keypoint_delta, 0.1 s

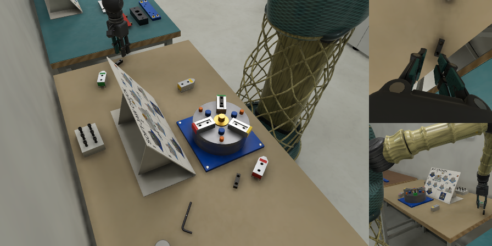R -293 756 1103, 0 100 -1, -82 1 57, 30. Base. Camera 832, 1 76 65, 100 -1 0

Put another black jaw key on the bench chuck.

R486510512500499500501500501 B500500500
